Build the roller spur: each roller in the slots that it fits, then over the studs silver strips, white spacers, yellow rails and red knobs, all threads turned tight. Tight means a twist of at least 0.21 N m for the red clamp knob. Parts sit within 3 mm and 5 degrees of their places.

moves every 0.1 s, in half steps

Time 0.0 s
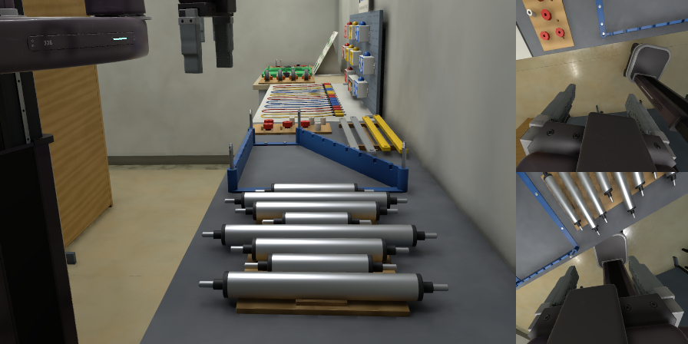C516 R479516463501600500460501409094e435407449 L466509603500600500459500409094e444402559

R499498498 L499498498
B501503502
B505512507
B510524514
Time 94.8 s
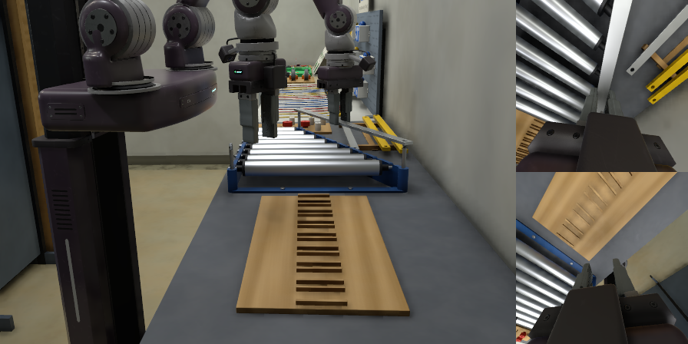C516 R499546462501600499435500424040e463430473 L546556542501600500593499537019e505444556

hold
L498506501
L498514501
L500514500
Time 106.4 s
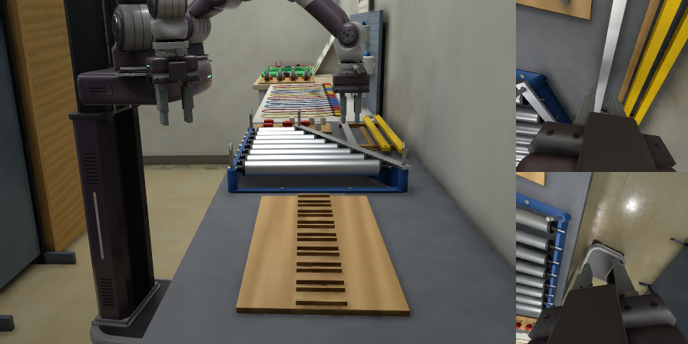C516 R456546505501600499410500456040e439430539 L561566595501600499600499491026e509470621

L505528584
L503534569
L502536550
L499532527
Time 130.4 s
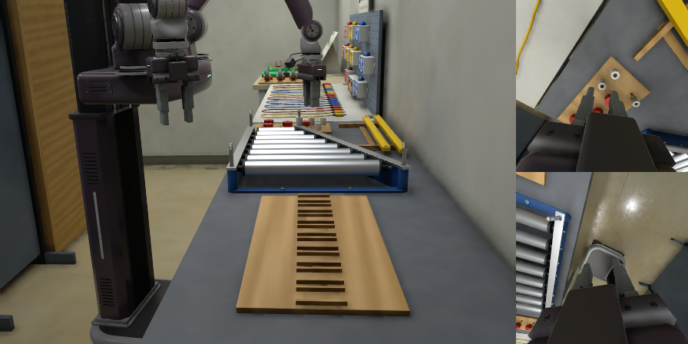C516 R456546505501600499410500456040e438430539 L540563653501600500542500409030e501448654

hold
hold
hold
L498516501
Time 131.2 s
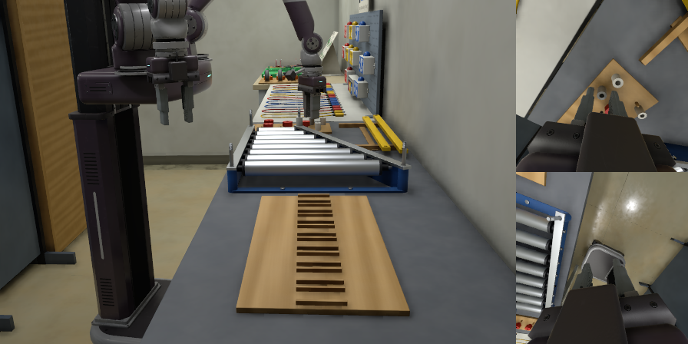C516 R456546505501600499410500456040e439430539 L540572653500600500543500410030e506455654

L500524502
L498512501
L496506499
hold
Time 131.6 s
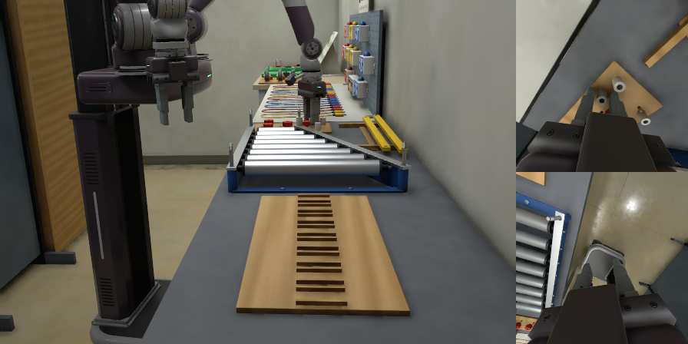C516 R456546505501600499410500456040e438430539 L540576653501600500543500409030e507458654

hold
L500498502
hold
L500498502500500500470
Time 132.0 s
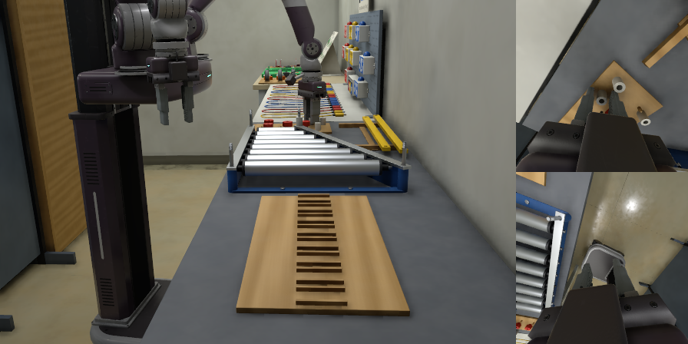C516 R456546505501600499410500456040e438430539 L540576653501600500542500409030e507458654

hold
L498498500
hold
L498496500
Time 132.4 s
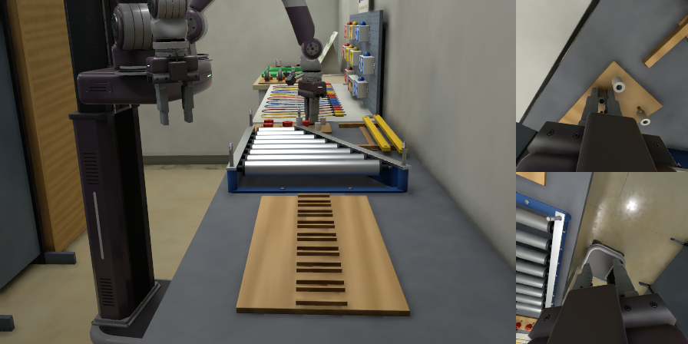C516 R456546505501600499410500456040e438430539 L541576653500600500543500409016e507458654

L496484499
L491468494
L479458478
L466452462
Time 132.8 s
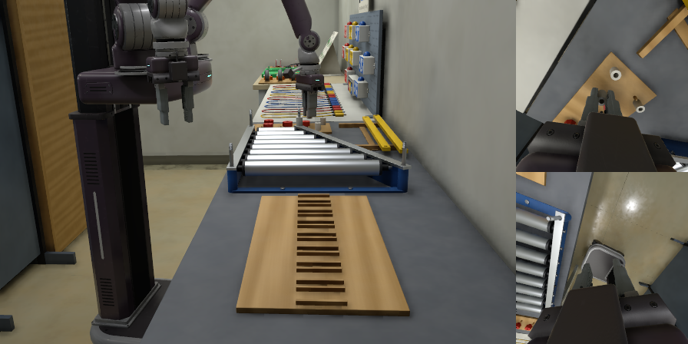C516 R456546505500600499410500456040e438430539 L538569649501600500543500410016e504453653

L456450447
L446448437
L441452431
L438458428498500501500
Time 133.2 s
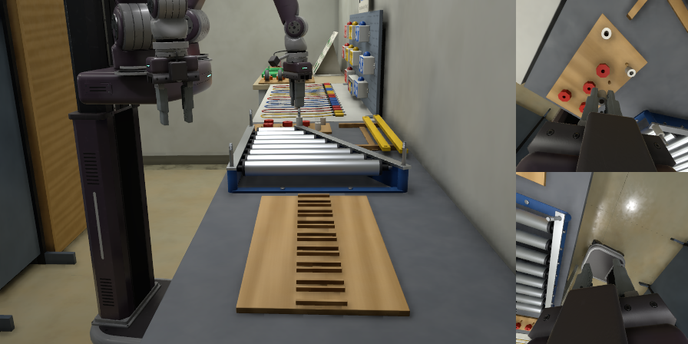C516 R456546505500600499410500456040e439430539 L526559636501600501542500409016e493443645

L436466426
L435470424
L435474422
L435476422
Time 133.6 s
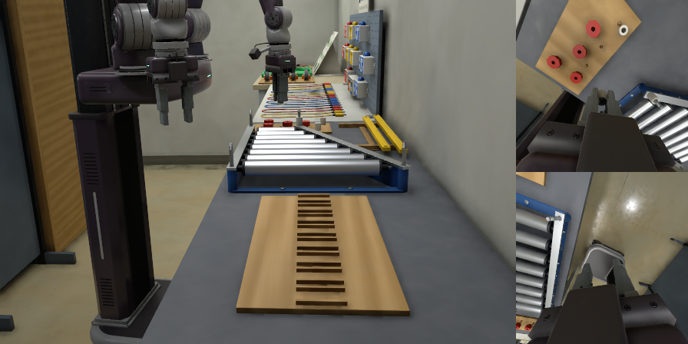C516 R456546505500600499410500456040e439430539 L514554621502600500542500409016e482437637

L433478421
L435478424
L438480428
L445480434
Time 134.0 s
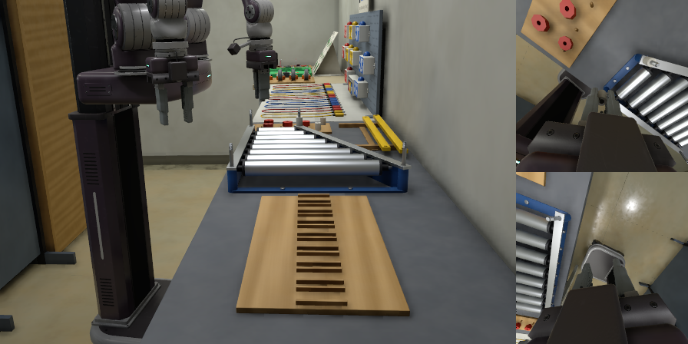C516 R456546505501600499410500456040e439430539 L499549603501600500542500409016e472434631

L456484447
L467488461
L479492476
L487496486
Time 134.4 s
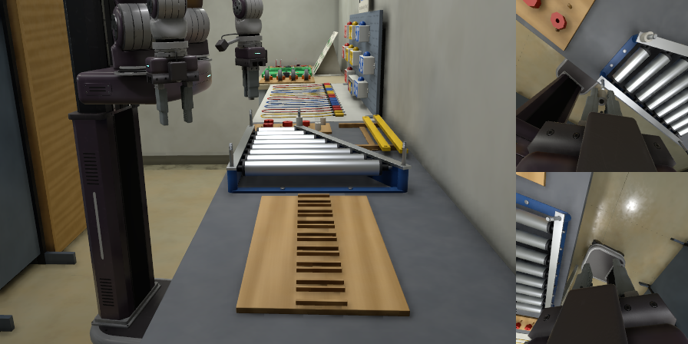C516 R456546505501600499410500456040e439430539 L492546596501600500542499409016e467433628

L493498494
L497498497
hold
hold
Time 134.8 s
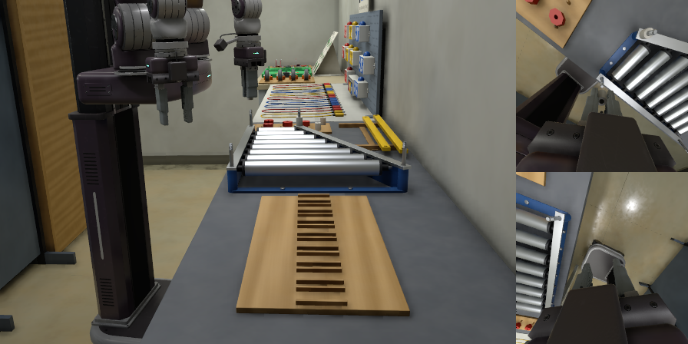C516 R456546505501600499410500456040e438430539 L492546595500600499542499409016e467433627

hold
hold
hold
hold
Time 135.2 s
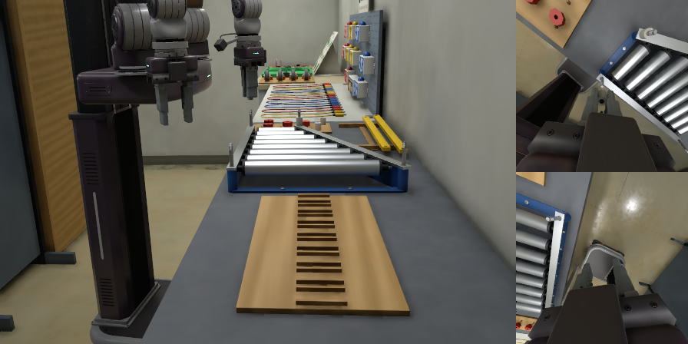C516 R456546505501600499410500456040e438430539 L492546595500600499542499409016e467433627

L500514502
L500526502
L501528502
L501524502
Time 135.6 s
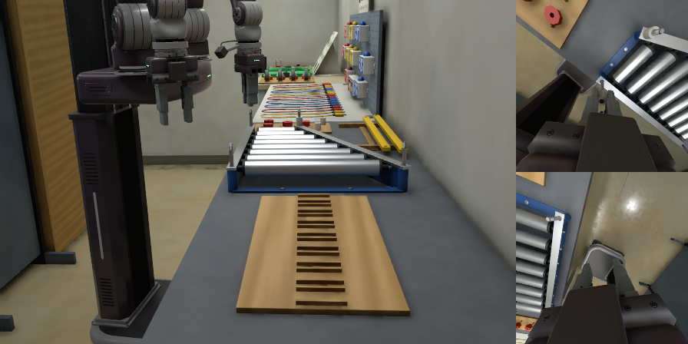C516 R456546505501600499410500456040e439430539 L492551595500600500542500409016e469435625

L500520502
L500514502
L500512502
L500512502
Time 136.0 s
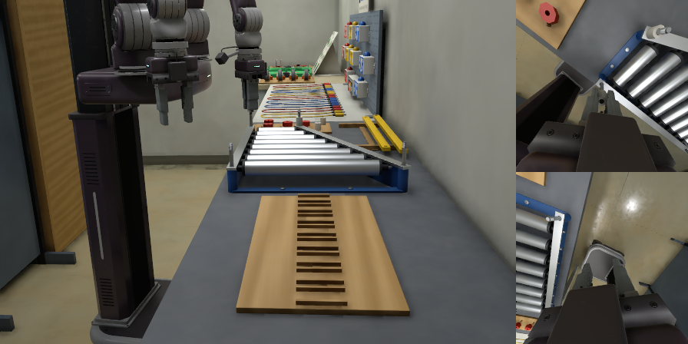C516 R456546505501600499410500456040e439430539 L492555595500600500542499409016e471437623

L500512502
L500512502
hold
L500502502
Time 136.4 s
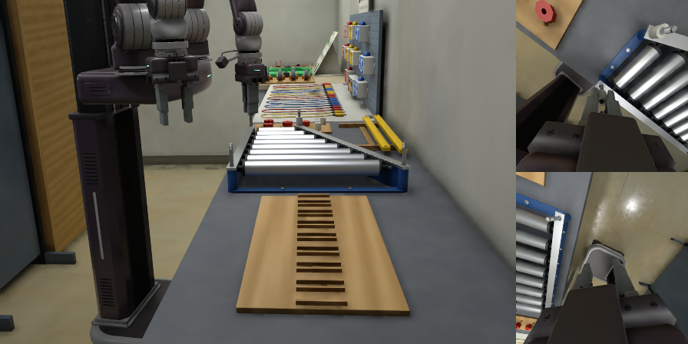C516 R456546505501600499410500456040e439430539 L492557595500600499542499409016e472439621

L500500502
hold
hold
L500512502
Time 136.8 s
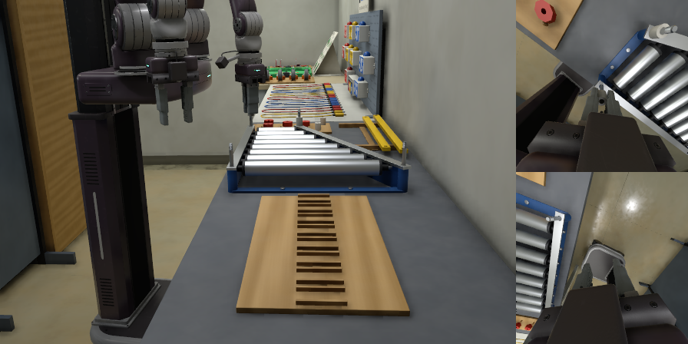C516 R456546505501600499410500456040e438430539 L492558595500600499542499409016e472439621

L500524502
L500528502
L499524504
L497518503
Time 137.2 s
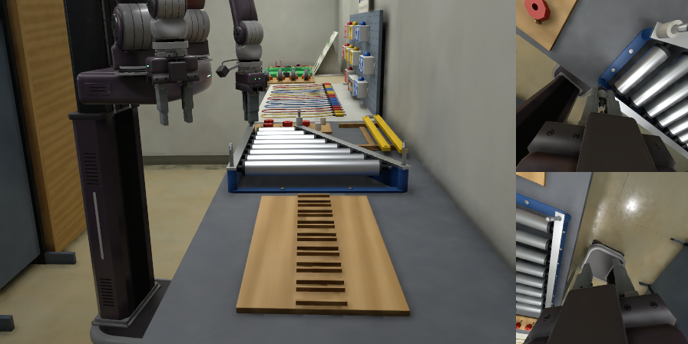C516 R456546505501600499410500456040e439430539 L492564595500600500542500409016e474443618

L498512501
L500506502
L500502502
hold
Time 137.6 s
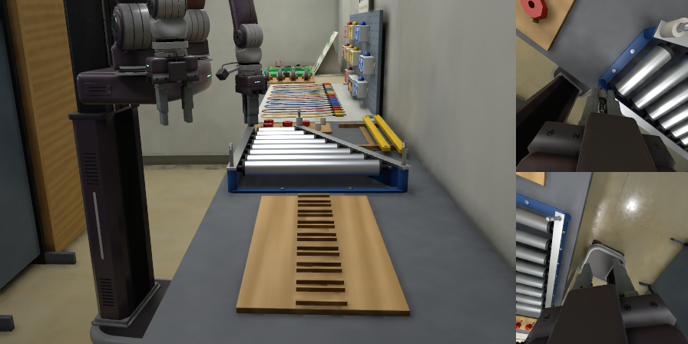C516 R456546505501600499410500456040e438430539 L492565595500600499542499409016e475444617

hold
L500500502500500500514
hold
hold
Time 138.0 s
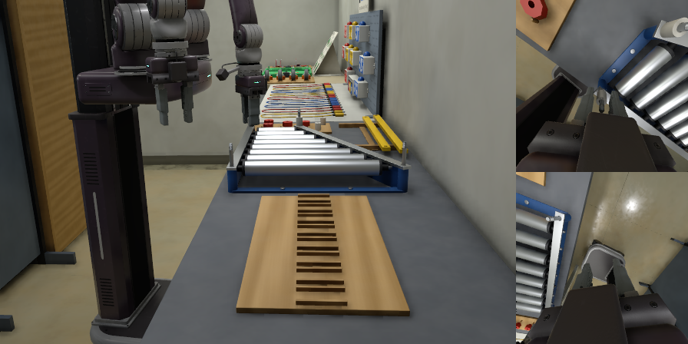C516 R456546505501600499410500456040e438430539 L492565595500600500543499409030e475444617

L500498502
L500488502
L500474502
L500454502
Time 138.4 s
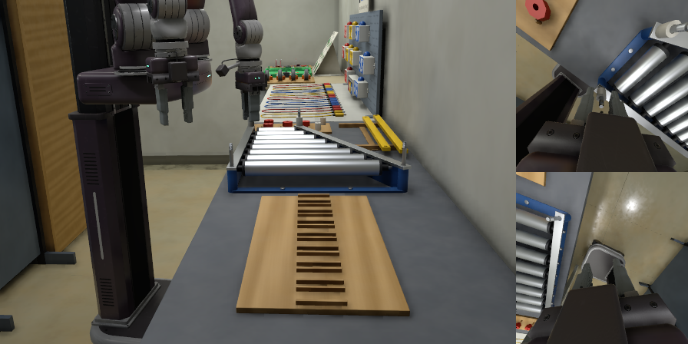C516 R456546505501600499410500456040e439430539 L492561595501600499542499409030e474442619

L499438504
L500432502
L500438502
L500456502
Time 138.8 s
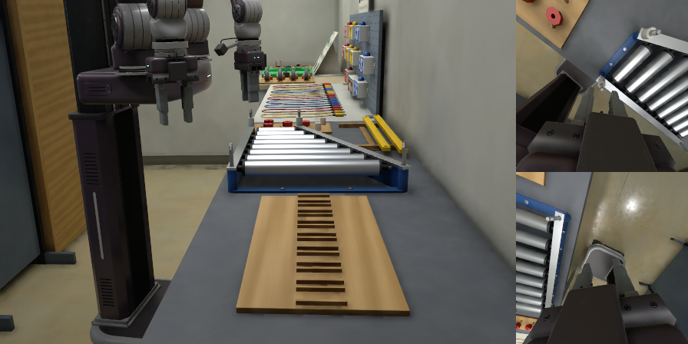C516 R456546505501600499410500456040e439430539 L492548595501600499542499409030e468434626

L500480502
L500494502
hold
hold
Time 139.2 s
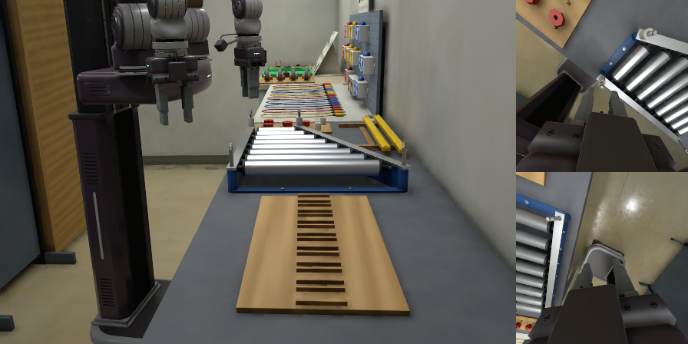C516 R456546505501600499410500456040e438430539 L492547595500600499542499409030e467433627

hold
hold
B503496500
B509489500
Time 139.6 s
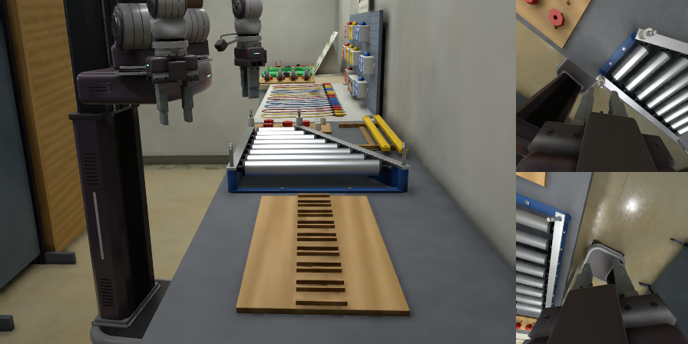C516 R456546505501600499410500456040e439430538 L492546594501600499542499409030e468433627

B516481500
B523473500
B529466501
B533460501
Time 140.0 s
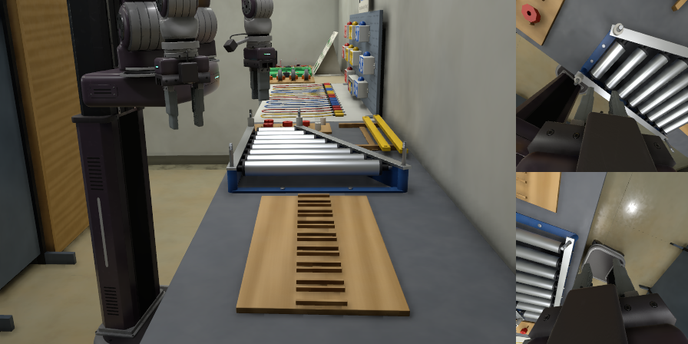C516 R463546493501600499410500455040e446430526 L499546582501600499543499410030e474433614

B537455501
B540451501
B543449501
L500500500 B544448500
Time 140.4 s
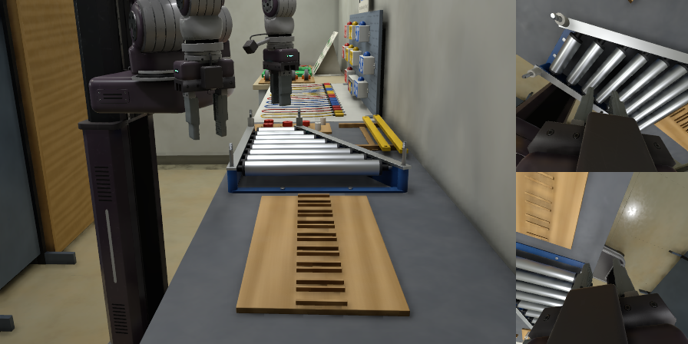C516 R477546466501600499411500455040e458430502 L513547555501600500543499410030e487433591

B544448500
B542449501
B540451501
B538455501
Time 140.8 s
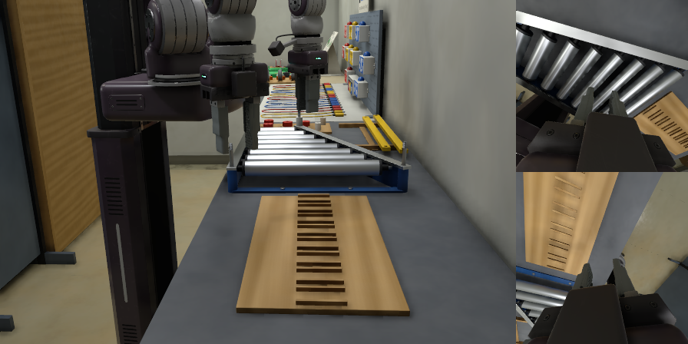C516 R491546441501600499411500455040e472430477 L527547531500600500543500410030e500433566

B534460501
B528466500
B522473500
B516480500
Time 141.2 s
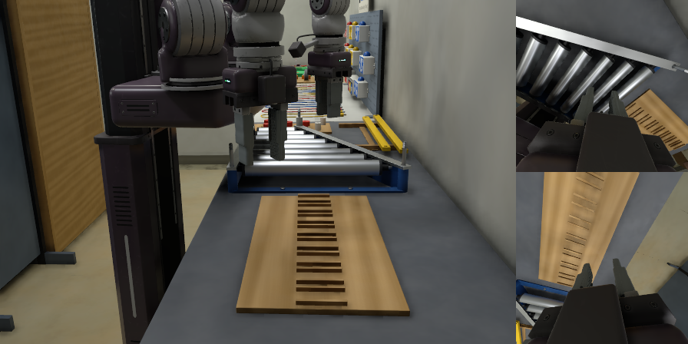C516 R500546425500600499411500455040e481430460 L536547515500600500543500410030e510433549

B510488500
hold
hold
hold
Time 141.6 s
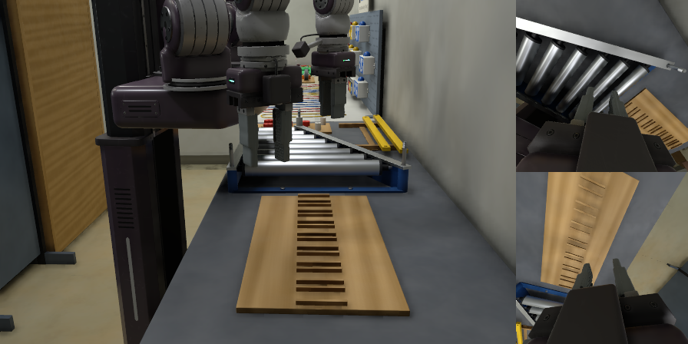C516 R501546423501600499411500455040e483430457 L537547513500600499543499410030e512433545

hold
hold
hold
hold
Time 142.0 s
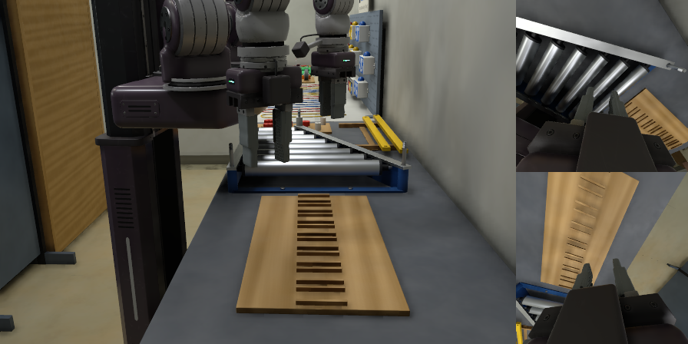C516 R501546423501600499411500455040e484430457 L537547513500600500543500410030e512433545

hold
L503500519
L509502539
L513506561
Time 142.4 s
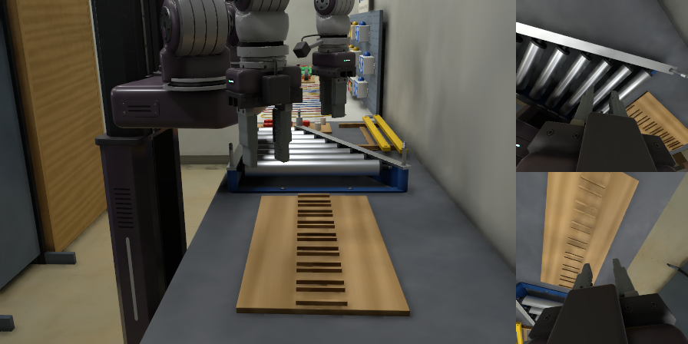C516 R501546423501600499411500455040e484430457 L538547518500600499543499410030e512432547

L517508579
L521508594
L525510605
L525510612
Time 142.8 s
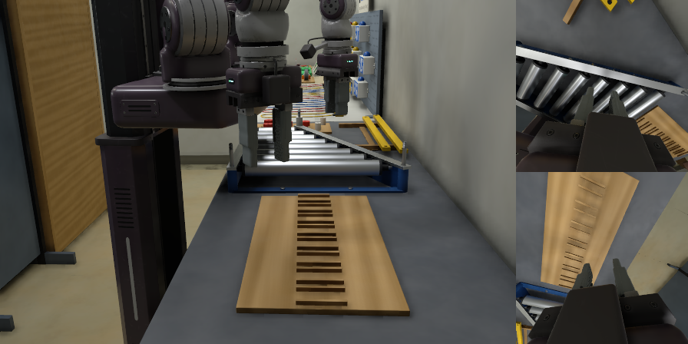C516 R501546423501600499411500455040e484430457 L543549539500600498543499410030e515431556

L525510612
L525510612
L525510612
L523512611
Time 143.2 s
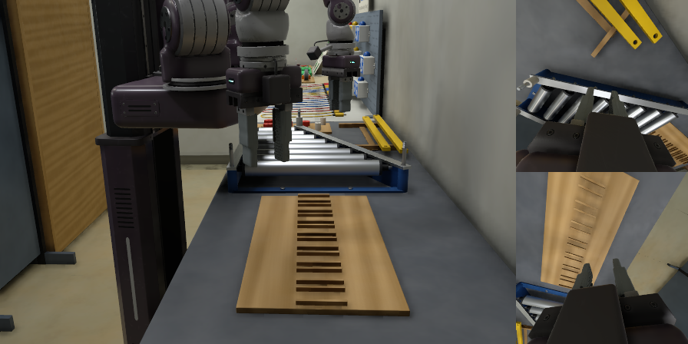C516 R501546423501600499411500455040e483430457 L549552562500600498543498410030e519432567

L523512611
L519510612
L514510613
L508512615
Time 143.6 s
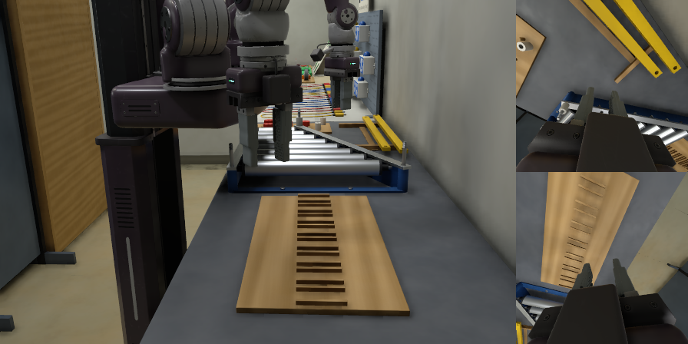C516 R501546423501600499411500455040e483430457 L553554586500600498543498410030e524434579

L502512614
L496512614
L494512614
L492512613
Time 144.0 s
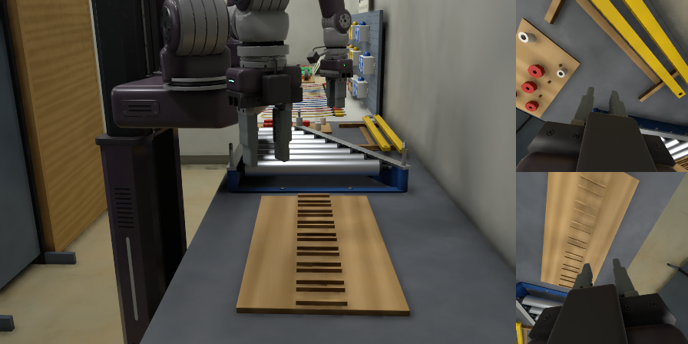C516 R501546423501600499411500455040e483430457 L553557610501600499543498410030e525438593

L490510613
L490510613
L490512613
L491512609
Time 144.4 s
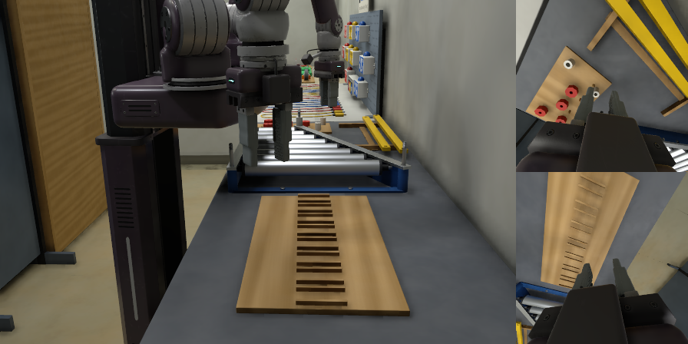C516 R501546423501600499411500455040e483430457 L551560634501600499543499410030e525443607

L493510601
L493510583502502500500
L494510564
L496510540
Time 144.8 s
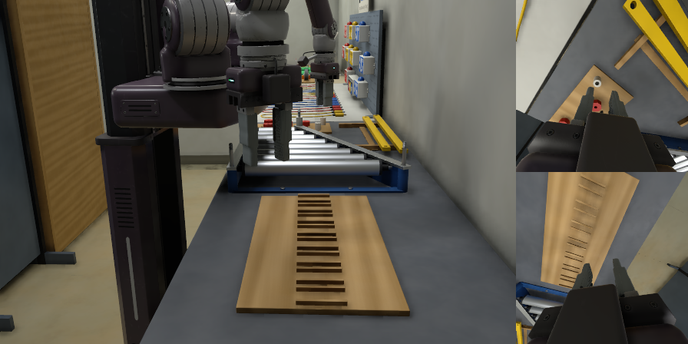C516 R501546424501600499411500455040e483430457 L550562650500600499542499409030e524449618

L497508520
L499506506
L500502502
hold
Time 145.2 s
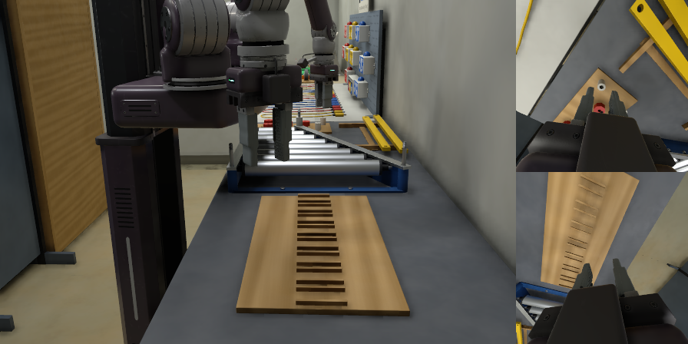C516 R501546423501600499411500455040e483430457 L550564652500600500542500409030e524450620

hold
hold
hold
hold
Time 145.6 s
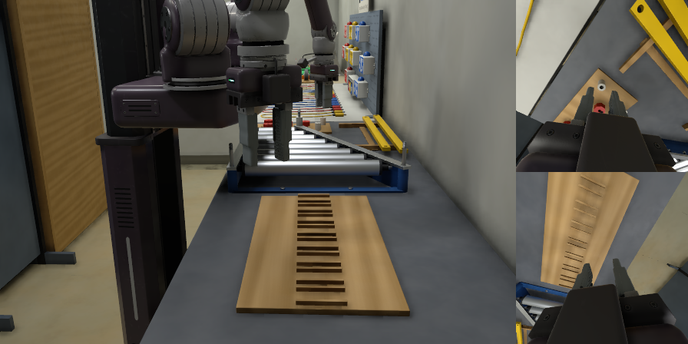C516 R501546423501600499411500455040e483430457 L550564652500600500542500409030e524450620

L501498496
hold
hold
hold
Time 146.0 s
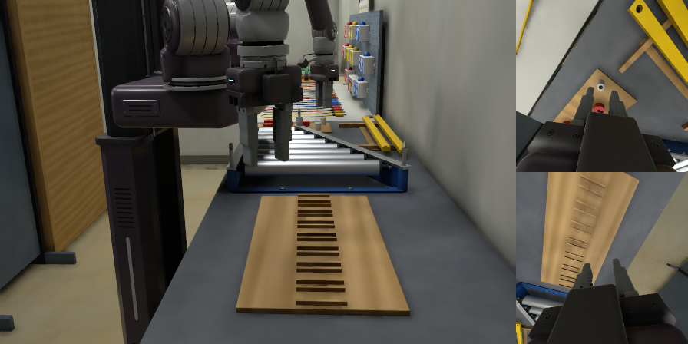C516 R501546423501600499411500455040e483430457 L550564652500600500542500409030e525450619

L499514498
L499532498502498500500
L499544498
L499546498
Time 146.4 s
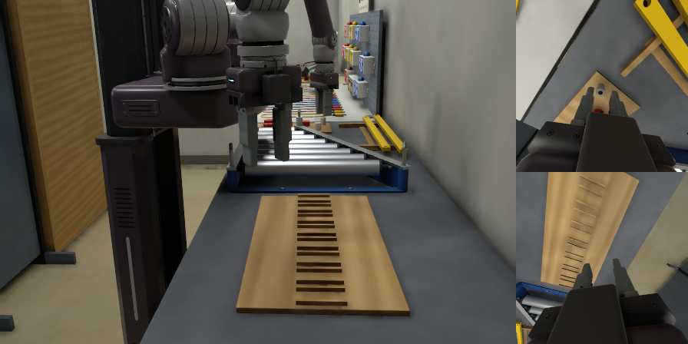C516 R501546423501600499411500455040e483430457 L550571651500600500543500410030e526454621

L499538498
L498524500
L500512500
L498506500
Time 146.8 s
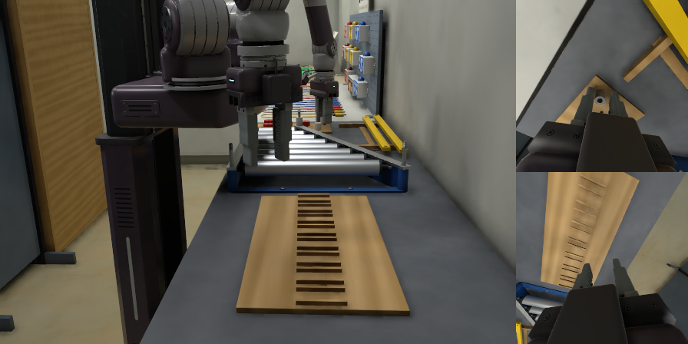C516 R501546424501600499411500455040e483430457 L550576651500600501543500410030e528459623

hold
hold
hold
L500498498500500500470
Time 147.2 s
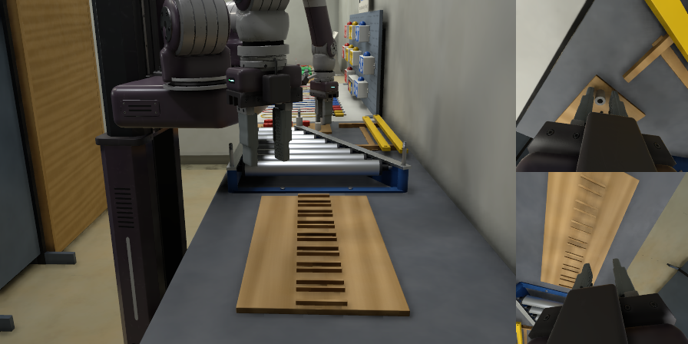C516 R501546424501600499411500455040e483430457 L550576651500600501543501410030e528459624

hold
L498498500
L498498500
L499490496
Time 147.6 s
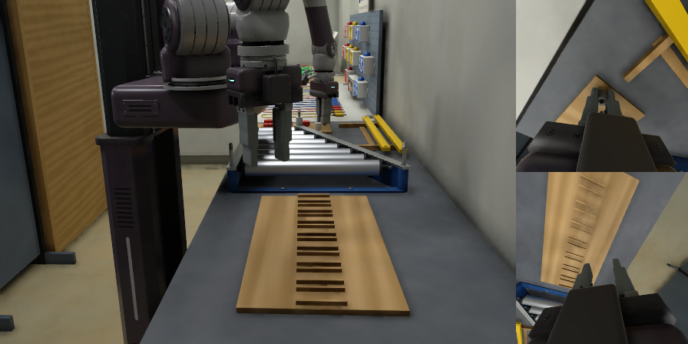C516 R501546423501600499411500455040e483430457 L550576651500600501543501410016e528459624

L501478490
L503470472
L506470446
L508474421
